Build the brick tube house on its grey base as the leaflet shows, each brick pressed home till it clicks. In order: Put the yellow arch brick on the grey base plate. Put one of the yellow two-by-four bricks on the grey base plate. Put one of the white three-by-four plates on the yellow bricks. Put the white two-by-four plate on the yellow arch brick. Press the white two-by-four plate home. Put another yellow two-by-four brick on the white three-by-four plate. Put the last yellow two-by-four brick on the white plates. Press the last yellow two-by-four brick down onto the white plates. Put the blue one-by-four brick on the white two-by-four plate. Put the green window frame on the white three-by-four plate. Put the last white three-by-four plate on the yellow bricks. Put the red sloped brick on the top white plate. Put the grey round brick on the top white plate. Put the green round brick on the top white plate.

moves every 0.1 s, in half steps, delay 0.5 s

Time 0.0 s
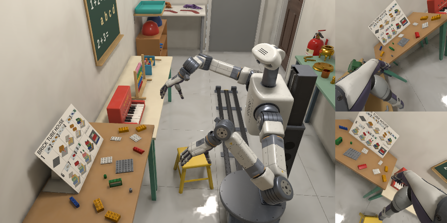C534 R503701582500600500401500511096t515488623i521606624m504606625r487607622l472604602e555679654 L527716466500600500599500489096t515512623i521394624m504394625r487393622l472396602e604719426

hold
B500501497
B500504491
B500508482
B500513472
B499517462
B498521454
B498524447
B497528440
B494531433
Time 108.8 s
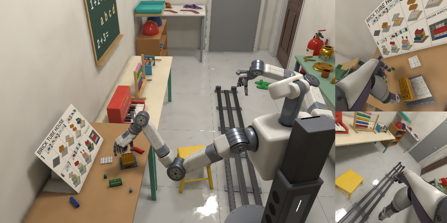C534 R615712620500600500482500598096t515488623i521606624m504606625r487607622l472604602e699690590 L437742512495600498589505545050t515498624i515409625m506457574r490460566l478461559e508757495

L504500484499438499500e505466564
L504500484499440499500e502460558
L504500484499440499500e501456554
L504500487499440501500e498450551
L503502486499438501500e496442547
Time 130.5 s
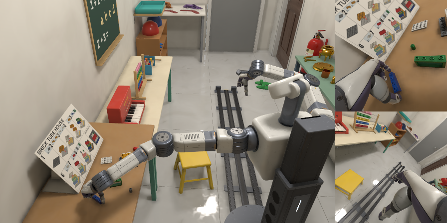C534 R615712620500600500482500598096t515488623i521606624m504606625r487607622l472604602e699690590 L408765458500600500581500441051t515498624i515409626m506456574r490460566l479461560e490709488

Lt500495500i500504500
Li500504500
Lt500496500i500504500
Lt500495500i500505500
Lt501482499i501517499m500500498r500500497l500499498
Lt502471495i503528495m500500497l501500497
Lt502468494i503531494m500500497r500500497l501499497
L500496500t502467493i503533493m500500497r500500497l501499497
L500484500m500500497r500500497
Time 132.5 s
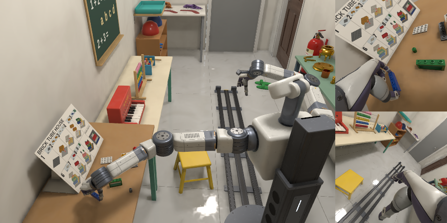C534 R615712620500600500482500598096t515488623i521606624m504606625r487607622l472604602e699690590 L408760458500600500581500441037t515489625i515417625m507456565r490459558l478459552e490709489

Re501500499 L510434532500490500500e502488549
L519438552500484500500
L528450572501476499500
L532470587501470499500
L534488594500468500500
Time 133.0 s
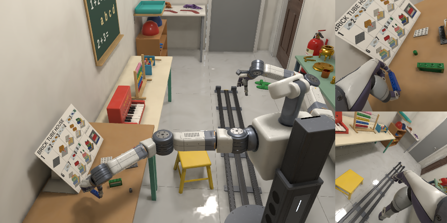C534 R615712620500600500482500598096t515488623i521606624m504606625r487607622l472604602e699690590 L409754458500600500582500442038t515489625i515417625m507455563r490458556l478458551e490708490

L535498598499468499500
L537500600500468497500
L537502600500466497500
L537502597499466499500e568514597
L537500597499466499500e573516588
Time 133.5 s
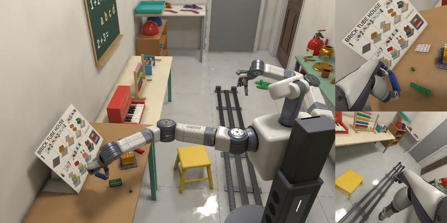C534 R615712620500600500482500598096t515488623i521606624m504606625r487607622l472604602e699690590 L415741475500600501591500459038t515489625i515417625m507455563r490458556l478458551e494707511

L537498600501466499500e573520577
L535500598501466499500e570518565
L534508597501468499500
L535516596499468499500
L531534580499474499500
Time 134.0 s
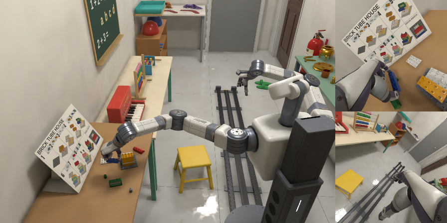C534 R615712620500600500482500598096t515488623i521606624m504606625r487607622l472604602e699690590 L425741501500600500599500489038t515489625i515417625m507455563r490458556l478458551e509712540

L521550556500482500500
L510556530501490499500
L504546513
L500530503500498500500
L500518500
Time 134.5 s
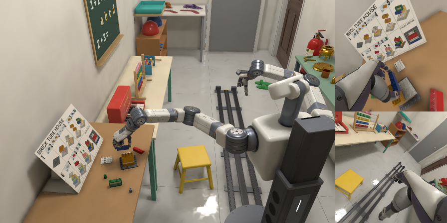C534 R615712620500600500482500598096t515488623i521606624m504606625r487607622l472604602e699690590 L434743526501600501598499518038t515489625i515417625m507455563r490458556l478458551e528718557

L500510500
hold
hold
hold
hold
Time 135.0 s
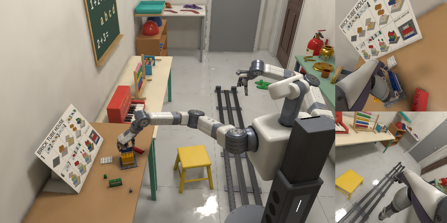C534 R615712620500600500482500598096t515488623i521606624m504606625r487607622l472604602e699690590 L436754532501600501597499525038t515489625i515417625m507455563r490458556l478458551e535726560

hold
L501500496
L501500493
L501502493
L499504496
hold
L499504499
L500506497
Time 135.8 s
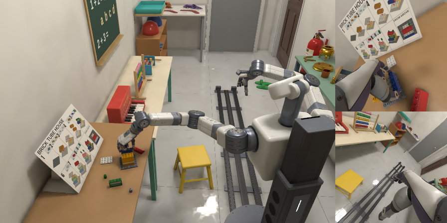C534 R615712620500600500482500598096t515488623i521606624m504606625r487607622l472604602e699690590 L436755532501600501597499525038t515489625i515417625m507455563r490458556l478458551e535726560

L500506497
hold
hold
hold
hold
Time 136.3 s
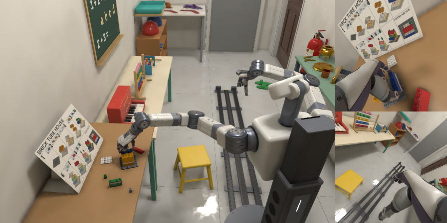C534 R615712620500600500482500598096t515488623i521606624m504606625r487607622l472604602e699690590 L436756531501600501597499525038t515489625i515417625m507455563r490458556l478458551e535727560

hold
L499504501
L499506501
L500512500
L500516500
L500520500
L499524499
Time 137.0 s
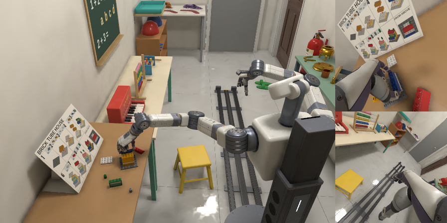C534 R615712620500600500482500598096t515488623i521606624m504606625r487607622l472604602e699690590 L436756530501600501597499525038t515489625i515417625m507455563r490458556l478458551e535727559

hold
hold
hold
hold
hold
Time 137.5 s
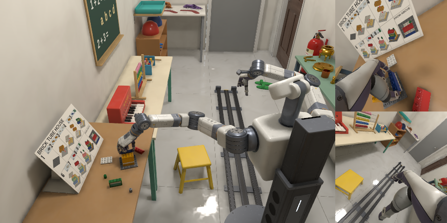C534 R615712620500600500482500598096t515488623i521606624m504606625r487607622l472604602e699690590 L436758530500600501597499525038t515489624i515417625m507455563r490458556l478458551e535728559

L500514500t503465492i504534492r500499500
L500508500500500497500t502473495i503527495
L499504501t500491500i500509500r499500500
L499502501t499501500i499499500r500501500
L499500501t499503500i499497500
Lt500504500i500495500
Lt500509500i500492500m500501505r500501504l501502504
L500496500t500507500i500494500m500501506l500501503
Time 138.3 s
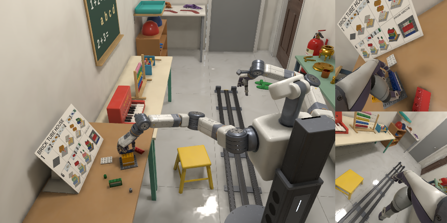C534 R615712620500600500482500598096t515488623i521606624m504606625r487607622l472604602e699690590 L436758530501600501597499525038t516489624i516417625m507455563r490457556l478458551e535728559

L500480500t500503500i500499500m500500506r500501507l501502505
L500462497i500501500m500500506l500500503
L497446480m500500505r500501505l500500503
L494440458r500500502l500500502
L488460427r500500502e462468482
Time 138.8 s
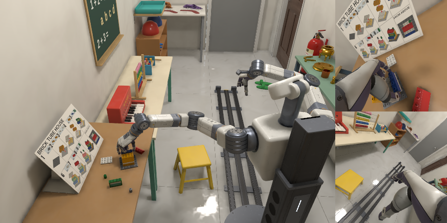C534 R615712620500600500482500598096t515488623i521606624m504606625r487607622l472604602e699690590 L436757530501600501597498525047t515495625i515410626m507456564r490458557l478459552e535728559

L483484400499502501500m500500501l501500501
L480500389l501500501
L481504387
L480504386l500501501
L483506389
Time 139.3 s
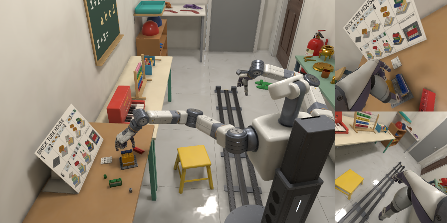C534 R615712620500600500482500598096t515488623i521606624m504606625r487607622l472604602e699690590 L436747526501600501597499525051t515498625i515408625m507456573r490460565l478460557e532722559

L483514400499502501500
L486524417
L491532449
L497534477
L500528494
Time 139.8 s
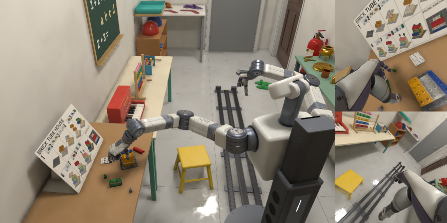C534 R615712620500600500482500598096t515488623i521606624m504606625r487607622l472604602e699690590 L431746498501600500597499524051t515498625i515408625m507456574r490460566l479461559e517719548

L500516500
hold
L500502500
hold
hold
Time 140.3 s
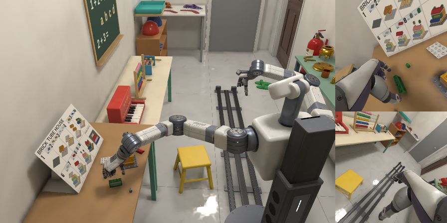C534 R615712620500600500482500598096t515488623i521606624m504606625r487607622l472604602e699689590 L428752481500600500597500523051t515498625i515408625m507456574r490460566l479461559e509720539

hold
L500514500
L500526500
L500532500
L500530500
L500520500
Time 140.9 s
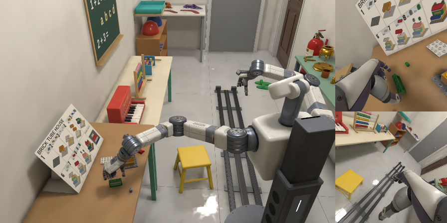C534 R615712620500600500482500598096t515488623i521606624m504606625r487607622l472604602e699689590 L428754480500600500597500523051t515498625i515408625m507456574r490460566l479461559e509721539

hold
hold
Lt500496500i500504500
hold
Lt500496500i500504500
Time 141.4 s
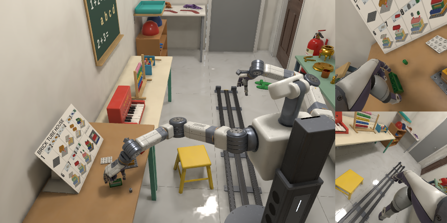C534 R615712620500600500482500598096t515488623i521606624m504606625r487607622l472604602e699689590 L428761480500600500597500523051t515498625i515408625m507456574r490460566l479461559e510724539

Lt500496500i500505500
Lt500496500
Lt500496500i500505500
Lt500501500i500501500
Lt501490500i501511500m500500499r500500498l500499499
Lt501477498i502523497m500500497r500500497l501499498
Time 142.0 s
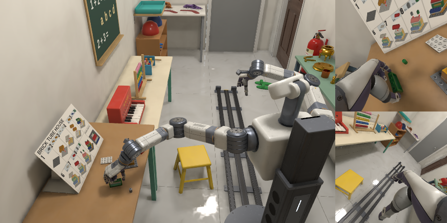C534 R615712620500600500482500598096t515488623i521606624m504606625r487607622l472604602e699689590 L428761480500600500597500523045t515494625i515413625m507456574r490460566l479461559e510724539

Lt502467494i503531493r500500497l501499497
L500498500m500500497r500500497
L500490500t502466494i503532493m500500497r500500497l500500498
L501480499m500500497r500500497l500500498
L501474499m500500497r500500497l500500498
L500474500e496482501
L500484500t503466493m500500497r500499497l500499498
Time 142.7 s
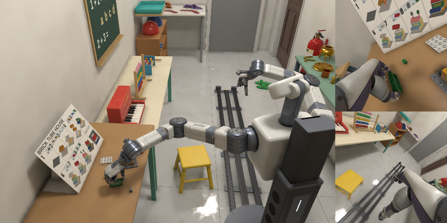C534 R615712620500600500482500598096t515488623i521606624m504606625r487607622l472604602e699689590 L428761480500600500597500523039t515491625i515418625m507456572r490460564l479460557e510724539

hold
Lm500500497l500499498
L500500500r500499498
L500498500
L501484501m500499499r499499499l500499499
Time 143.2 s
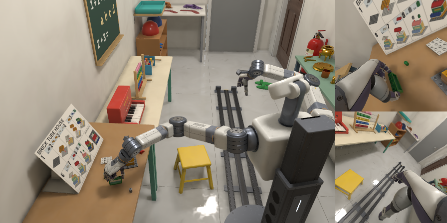C534 R615712620500600500482500598096t515488623i521606624m504606625r487607622l472604602e699690590 L428756480500600500597500523038t514491625i515418625m507456567r490460559l479460554e509722539

L501468504
L503448511
L503436523
L509436542
L512442562
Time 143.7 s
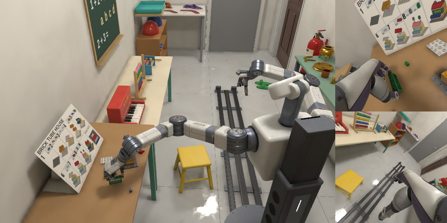C534 R615712620500600500482500598096t515488623i521606624m504606625r487607622l472604602e699690590 L428755480500600500597500523038t515490625i515418625m507456564r490458556l478459551e509721539

L517462580500498500500
L520480594
L521492602
L523500603503500500500
L523512600503498500500
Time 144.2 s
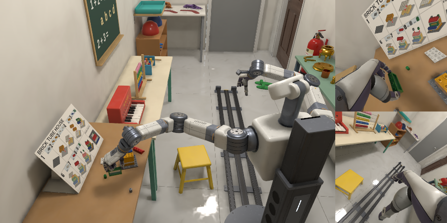C534 R615712620500600500482500598096t515488623i521606624m504606625r487607622l472604602e699690590 L429742485500600500597500523039t515490625i515418625m507455563r490458556l478458551e510716541

L521524590
L515544565
L509558537
L504554513
L503538503
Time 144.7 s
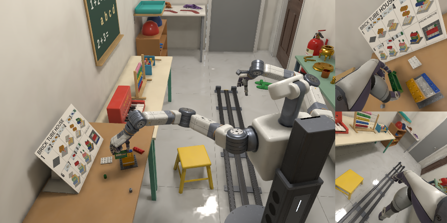C534 R615712620500600500482500598096t515488623i521606624m504606625r487607622l472604602e699690590 L434737509500600500597500524039t515490625i515418625m507455563r490458556l478458551e523717553

L501522499
L501512499
hold
hold
hold
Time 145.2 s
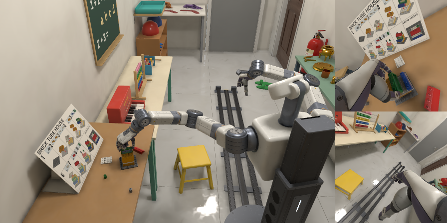C534 R615712620500600500482500598096t515488623i521606624m504606625r487607622l472604602e699690590 L438748524500600501597500525039t515490625i515418625m507455563r490458556l478458551e533725559

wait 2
L499502499
L499504496500502500500
L499506496
L499504496
L500504497t502467493r500499500
L500506497
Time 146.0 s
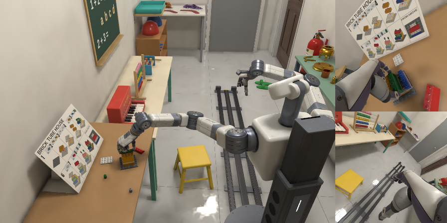C534 R615712620500600500482500598096t515488623i521606624m504606625r487607622l472604602e699690590 L438751524500600501597500525039t515490625i515418625m507455563r490458556l478458551e533727558

L500504500
hold
hold
hold
hold
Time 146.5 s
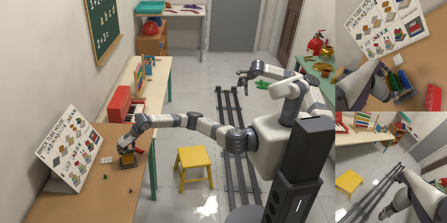C534 R615712620500600500482500598096t515488623i521606624m504606625r487607622l472604602e699690590 L438752523500600501597500524039t515490625i515418625m507455563r490458556l478458551e533727558

L500504500
L500508500
L500512500
L500518500
L500524500
L499528501
Le504502501
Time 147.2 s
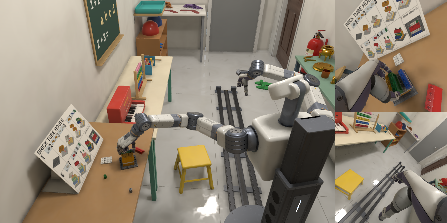C534 R615712620500600500482500598096t515488623i521606624m504606625r487607622l472604602e699690590 L438752523500600501597500524039t515490624i515418625m507455563r490457556l478458551e533728558

hold
hold
hold
hold
L500516500t502465493i504534492
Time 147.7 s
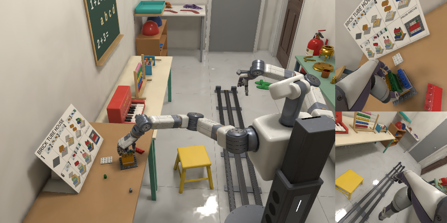C534 R615712620500600500482500598096t515488623i521606624m504606625r487607622l472604602e699690590 L438754523499600501597501524038t515490624i515418625m507455563r490457556l478458551e533729558

L500510500t502473496i503527495
L500506500t501491500i501509500
L500502500t500501500i500499500
L500500500t500503500i500497500
Lt500505500i500496500
Lt500508500i500492500m500501505r500502504l501502503
L500496500t500505500i500495500m500500506r500501504l501503504
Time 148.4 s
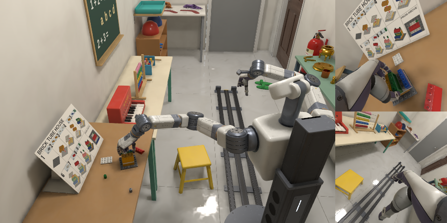C534 R615712620500600500482500598096t515488623i521606624m504606625r487607622l472604602e699690590 L438753523499600501597501524039t515490624i515418625m507455563r490457556l478458551e533728558

L500482500t500501500m500500506r500502507l500501503
L500466500m500500506l500501502
L500458500m500501505r500501505l500500502
L500460500t500499500r500500502
L499476499r500500502l501500502
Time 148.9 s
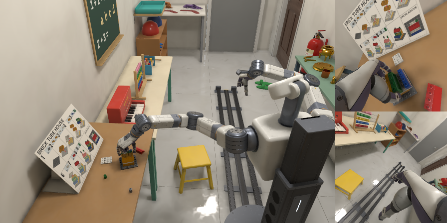C534 R615712620500600500482500598096t515488623i521606624m504606625r487607622l472604602e699690590 L438753523500600501597500524048t515496624i515412626m507455564r490458557l478458552e533727558

hold
L500500500l500500502
Ll500500502
hold
Lt500501500i500498500
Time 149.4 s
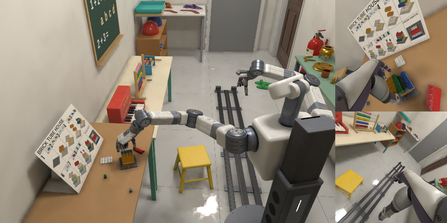C534 R615712620500600500482500598096t515488623i521606624m504606625r487607622l472604602e699690590 L438746523500600501597500524050t515497624i515409626m507456574r490460565l478460556e532723559

Lt500506500i500493500
Lt500511500i500488499
Lt500513499i500489498
hold
hold
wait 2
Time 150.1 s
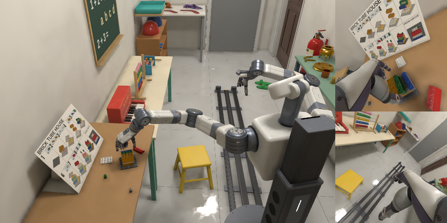C534 R615712620500600500482500598096t515488623i521606624m504606625r487607622l472604602e699690590 L438744523500600501597500524056t515501624i515404626m507456574r490460566l478461559e532723559

hold
L490502502499514501500t500496501i500502500
L482504502497528503500t500485501i500511501
L470508502497544503500t500485500i500510500
L463510503497556503500t500488496i500506498
L460508503496562504500t500491490i500507489
L460508503496562504500t500489484i501511482
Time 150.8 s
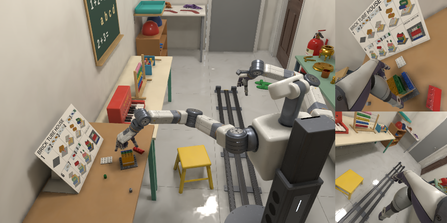C534 R615712620500600500482500598096t515488623i521606624m504606625r487607622l472604602e699690590 L438744523500600501597500524069t515512623i515398625m507456574r490460566l478461559e532723559

L460510503496562504500t500492488i501510485
L460510503496562504500t500495492i500503492
L459510502496562504500t500499499i500500501e448484450
L459510502496562504500t501494498i501505498m500500499r500500498l501500499
L460510503497562506500t500499499i500502499m500500501r500499500l500500501
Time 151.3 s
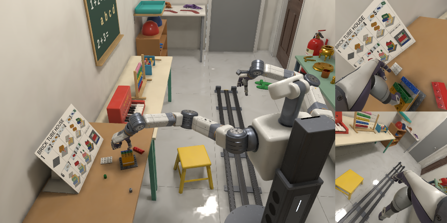C534 R615712620500600500482500598096t515488623i521606624m504606625r487607622l472604602e699690590 L430746524497600498599502484042t515492620i515413623m507456574r490460566l478461559e524722553

L462514502497562506500t500500499i500500499r500500501
L460522501496560504500r500500501
L459530502496560504500
L463544501496554504500
L469554500497546503500
